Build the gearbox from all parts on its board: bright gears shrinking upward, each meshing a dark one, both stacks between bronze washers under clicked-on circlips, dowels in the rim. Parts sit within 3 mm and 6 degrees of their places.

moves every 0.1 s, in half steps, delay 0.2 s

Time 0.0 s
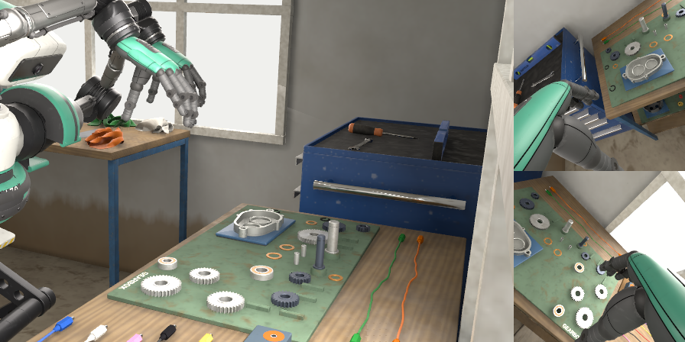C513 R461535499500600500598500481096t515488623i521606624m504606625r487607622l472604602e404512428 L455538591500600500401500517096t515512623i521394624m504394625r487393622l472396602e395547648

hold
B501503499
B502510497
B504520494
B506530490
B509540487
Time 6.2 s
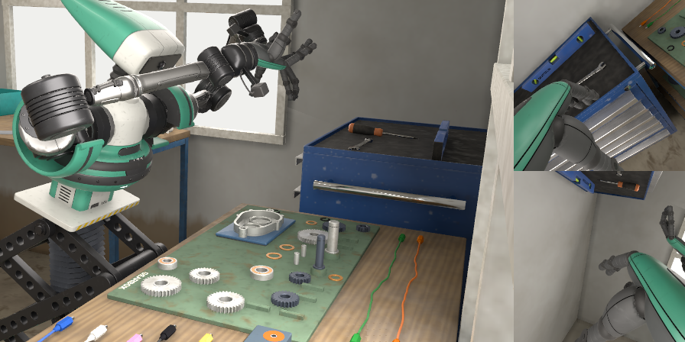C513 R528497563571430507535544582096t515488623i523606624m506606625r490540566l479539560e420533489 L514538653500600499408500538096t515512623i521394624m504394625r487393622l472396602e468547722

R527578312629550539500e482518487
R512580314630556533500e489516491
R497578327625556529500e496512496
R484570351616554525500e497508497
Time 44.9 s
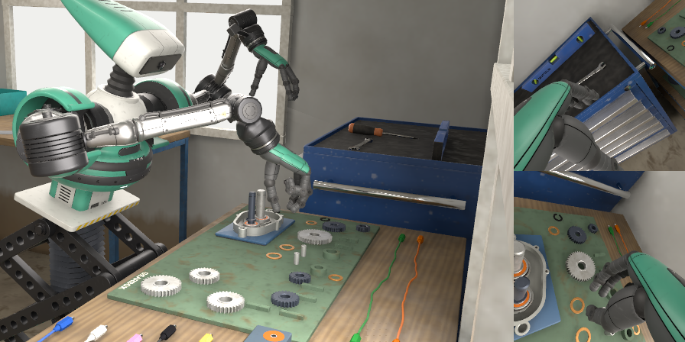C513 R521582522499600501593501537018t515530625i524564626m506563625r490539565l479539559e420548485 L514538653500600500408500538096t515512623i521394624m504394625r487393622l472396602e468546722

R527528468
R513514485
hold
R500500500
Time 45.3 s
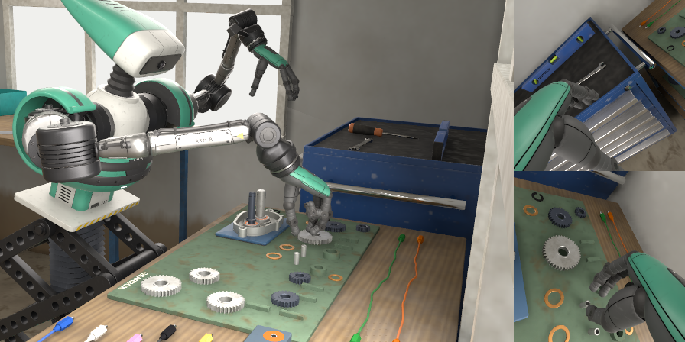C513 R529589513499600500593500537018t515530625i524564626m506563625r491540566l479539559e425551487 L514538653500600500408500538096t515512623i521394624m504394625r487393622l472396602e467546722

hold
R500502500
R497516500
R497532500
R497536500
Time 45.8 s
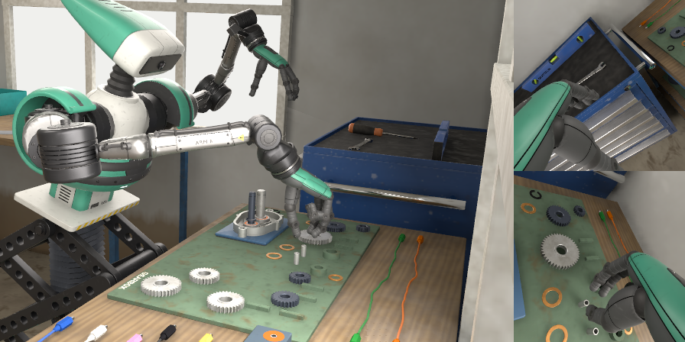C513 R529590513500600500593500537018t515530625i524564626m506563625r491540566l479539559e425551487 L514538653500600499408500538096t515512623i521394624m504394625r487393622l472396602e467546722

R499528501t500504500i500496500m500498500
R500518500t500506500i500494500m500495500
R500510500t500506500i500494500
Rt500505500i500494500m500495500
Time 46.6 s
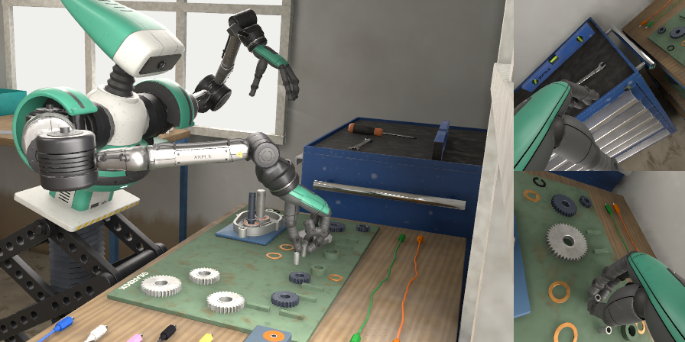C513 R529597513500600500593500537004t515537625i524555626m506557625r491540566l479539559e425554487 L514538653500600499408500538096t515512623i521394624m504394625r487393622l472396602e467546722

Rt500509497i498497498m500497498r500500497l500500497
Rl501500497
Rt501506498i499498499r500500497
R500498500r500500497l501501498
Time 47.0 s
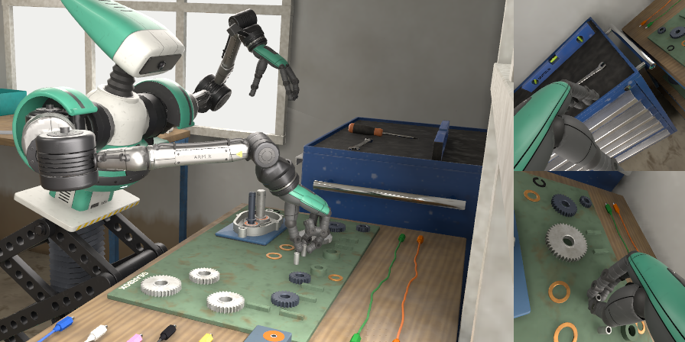C513 R529597513500600500593500537001t515539624i524552625m506557625r491540565l479539558e425554487 L514538653500600499408500538096t515512623i521394624m504394625r487393622l472396602e467546722

R500488500
R499476501r499501498l500501498
R490468507
R476466515500502500500
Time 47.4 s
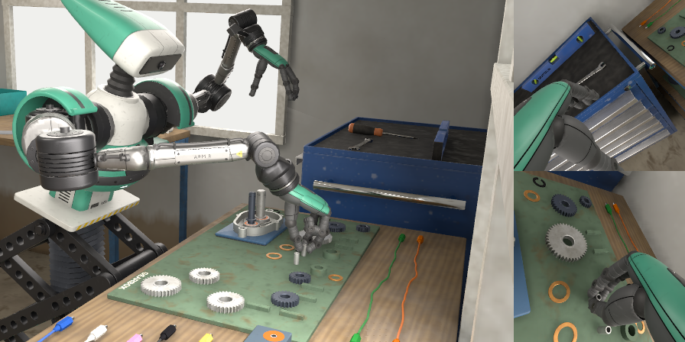C513 R529597513500600500593500537000t515539624i524553625m506557625r491540561l479540555e425554487 L514538653500600499408500538096t515512623i521394624m504394625r487393622l472396602e467546722

R453470529500504500500r500501498l500501499e465480487
R434476541500508500500
R420486552500512500500m500496498l500501499
R414494555500512500500r500501499l500500499
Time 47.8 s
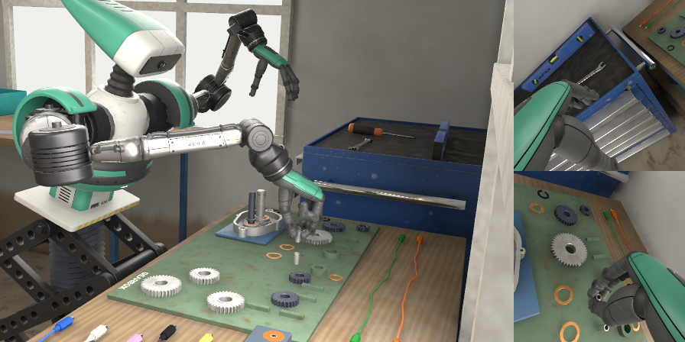C513 R524590516500600500593500536000t515539624i524553625m506557625r490541559l479540554e421551485 L514538653500600499408500538096t515512623i521394624m504394625r487393622l472396602e467546722

R420498552500512500500
R428500547501510501500
R446500536
R461500523500502503500
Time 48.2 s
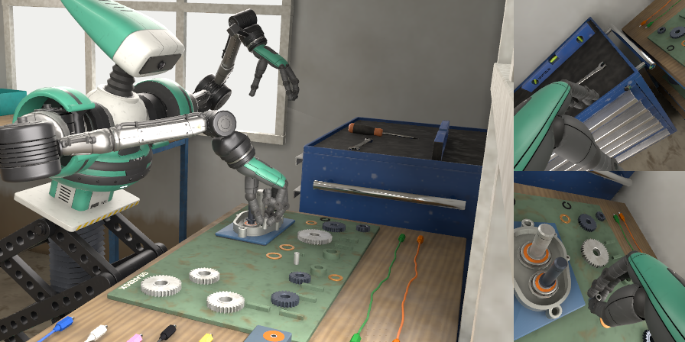C513 R508589527501600500596499528000t516539624i524553625m506556625r490542558l478541553e409550482 L514538653500600499408500538096t515512623i521394624m504394625r487393622l472396602e468547722

R481500512e490492498
hold
hold
hold
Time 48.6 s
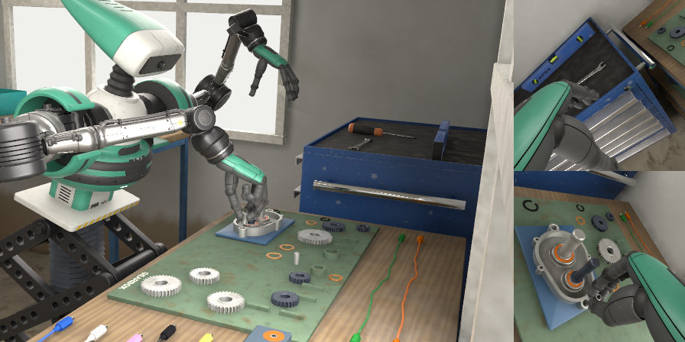C513 R499589532500600500597500525000t516539624i524553625m506556625r490542558l478541552e404549481 L514538653500600500408500538096t515512623i521394624m504394625r487393622l472396602e467546722

R500502500500500511500
R501504501497500523500
R504506501494500528500
R504508501494500528500
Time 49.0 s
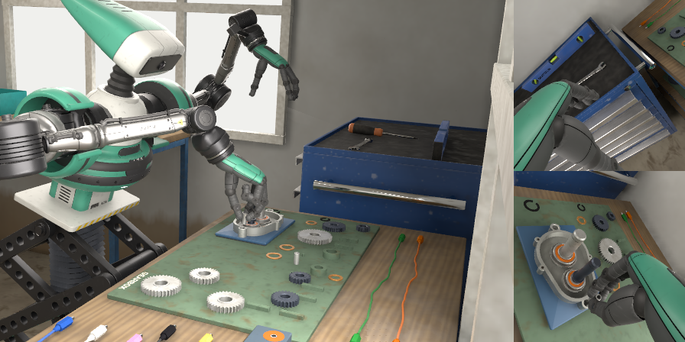C513 R499589532497600500597503525000t516539624i524553625m506556625r490542558l478541552e405549481 L513538653500600500408500538096t515512623i521394624m504394625r487393622l472396602e467546722

R503510500497500517500
R500510500
R501510499
R504506499t499506499
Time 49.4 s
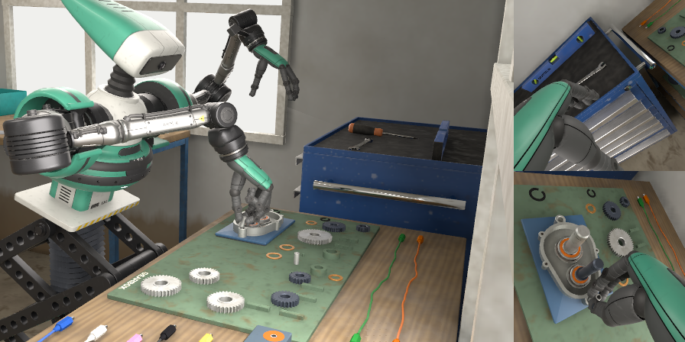C513 R499591532480598497595520525000t516539624i524553625m506556625r490542558l478541552e414547483 L514538653500600500408500538096t515512623i521394624m504394625r487393622l472396602e467546722

R507504502
R506502500500500494500
R499502499502500484500
R492504497503500472500
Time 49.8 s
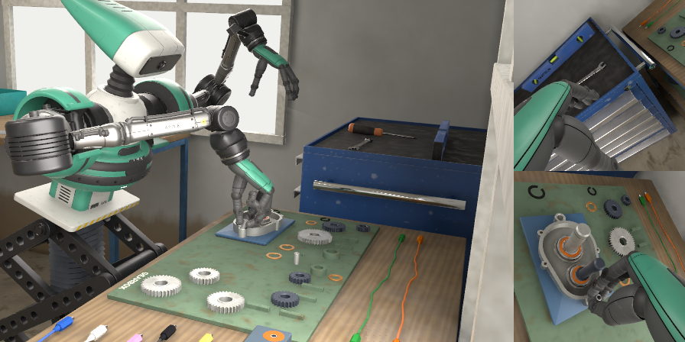C513 R500592532480598497595520525001t515538625i523553625m506556625r490542558l478541552e414548484 L514538653500600499408500538096t515512623i521394624m504394625r487393622l472396602e467546722

R487506498503500466500
R486506500505500468500
R489504500503500477500
hold
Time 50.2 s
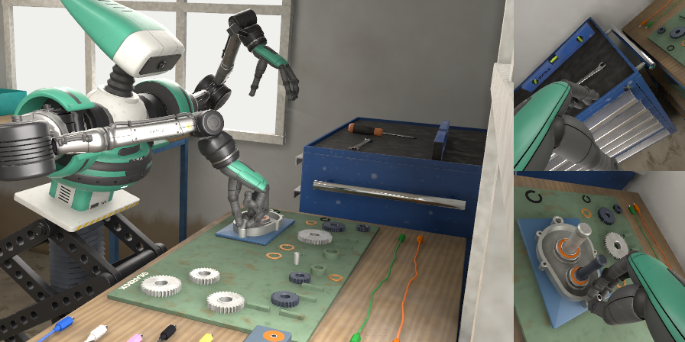C513 R499592532496600498597504525001t515538625i523552625m506556625r490542558l478541552e406550481 L513538653500600499408500538096t515512623i521394624m504394625r487393622l472396602e467546722

hold
R500504500
Rt500505498i500499499m500497499
R500502500t500502500i500499500m500499500
Rt500499500i500501500m500501500
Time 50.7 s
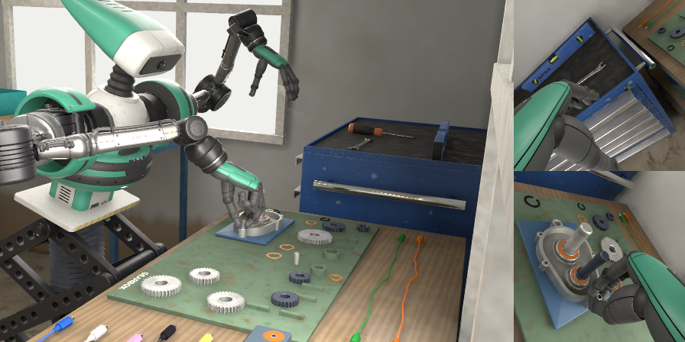C513 R498593532506600499597494525001t515539625i524553625m506557625r490542558l478541552e400552481 L513538653500600499408500538096t515512623i521394624m504394625r487393622l472396602e467546722

Rt500499500i500501500m500501500
R499498501t500498500i500502500m500502500
R499484501t500498500i500503500m500503500
R500466500t500494500i500507500m500506500r500500501l500500501
R500450500i500507500m500506500r500500502l500500503
R500444500t500498499i500503500m500502500l500500503e506478503
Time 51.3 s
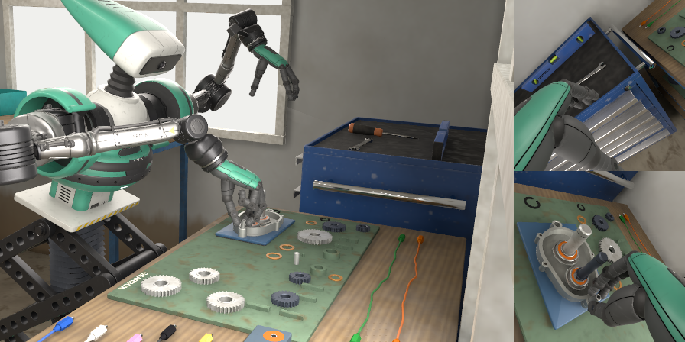C513 R498591532506600499597495525007t515536625i524556625m506560625r490542558l478541552e401552481 L514538653500600500408500538096t515512623i521394624m504394625r487393622l472396602e467546722

R501448499t500497499i500504500m500503500r500497504l501498505
R504458493m500501500r500498504l501498503
R516476482i500502500m500499500l501499503
R530492465500500503500r500500502
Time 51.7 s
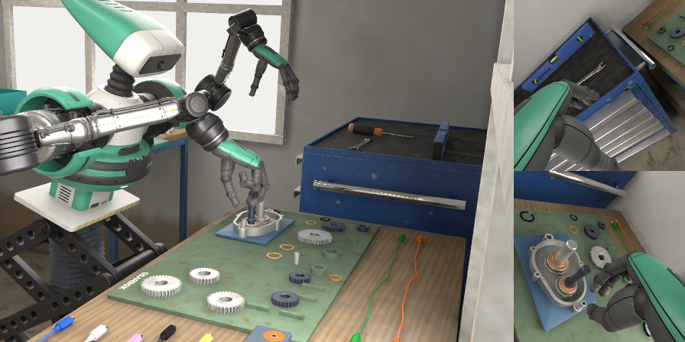C513 R499580532506600499597494525018t515531624i524563625m506565625r490540562l479540557e401548481 L514538653500600499408500538096t515512623i521394624m504394625r487393622l472396602e467546722

R548510449r500500502
R559526435501500504500r500500502l500500501
R568536426501500504500e539506506
R571538423500500503500
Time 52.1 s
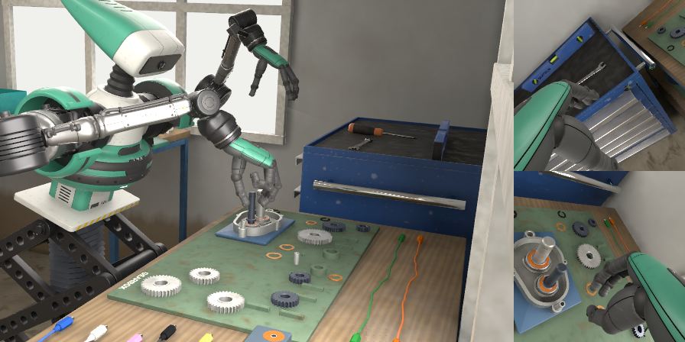C513 R506580524504600500597496525019t515530624i524564625m506564625r490540565l479539559e405548481 L514538653500600499408500538096t515512623i521394624m504394625r487393622l472396602e467546722

R566534428499500501500
R558530436500500503500
R545520448
R532510464
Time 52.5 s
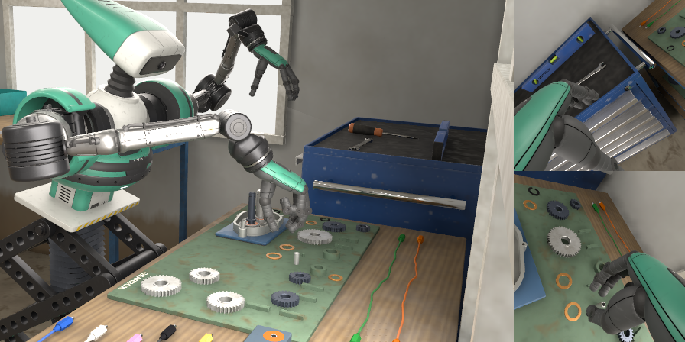C513 R519587509501600500597499525019t515530624i524564625m506564625r490540566l479539560e413550483 L514538653500600499408500538096t515512623i521394624m504394625r487393622l472396602e467546722

R516502482
hold
hold
hold
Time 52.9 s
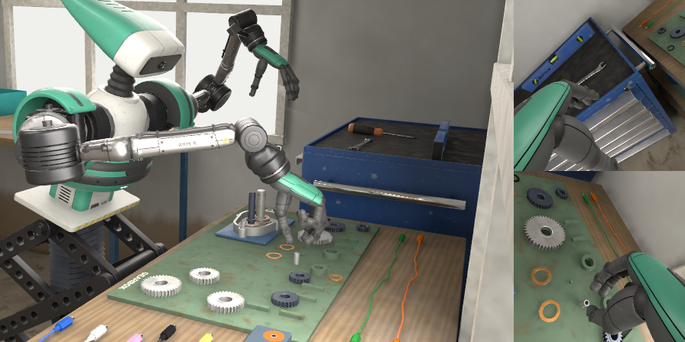C513 R525589503500600501597500525019t515530624i524564625m506564625r490540566l479539560e419551485 L514538653500600500408500538096t515512623i521394624m504394625r487393622l472396602e467546722

R497516500
R497532500
R497538500
R499528501t500501500i500497500m500498500e496502499
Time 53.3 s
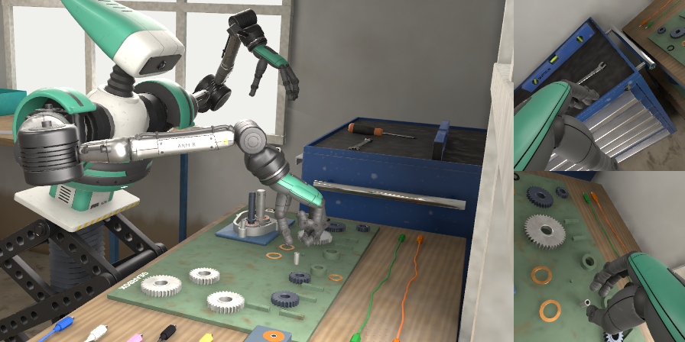C513 R524591503501600500597499525019t515530624i524564625m506564625r490540566l479539560e419552485 L514538653500600499408500538096t515512623i521394624m504394625r487393622l472396602e467546722

R499518501t500504500i500495500m500495500
R500510500i500495500
R500504500i500495500m500495500
Rt500503500i500495500m500495500
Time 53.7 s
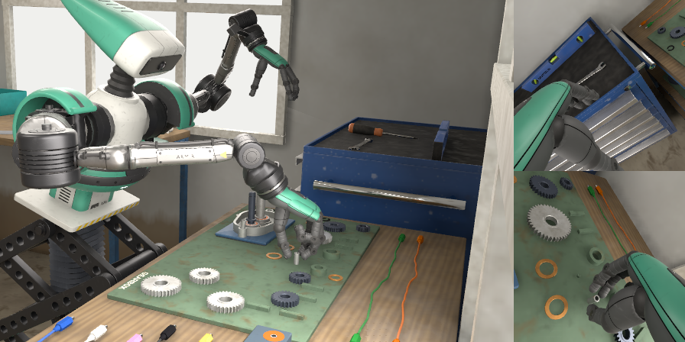C513 R524597503500600500597499525013t515532624i524560625m506560625r490540566l479539560e418553484 L514538653500600499408500538096t515512623i521394624m504394625r487393622l472396602e467546722

Ri500495500m500495500
Rt500503501i500494500m500495500
Rt500503501m500495500
Rt501502499i499499499m500499499
